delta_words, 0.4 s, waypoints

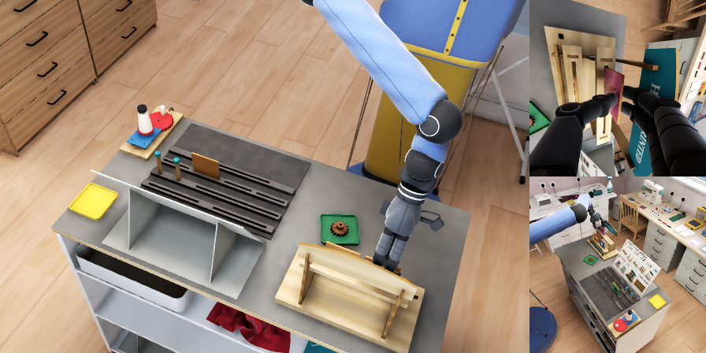R 300 1026 654, -21 90 -38, -35 -43 -83, 2, tips 0 -12 176, 15 13 178, -15 13 179. Base. Camera 2095, 2 74 67, 100 -3 0

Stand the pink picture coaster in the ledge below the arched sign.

R down 1 tipaway 0 open 5t500496500i500503500m500503500 B500500500
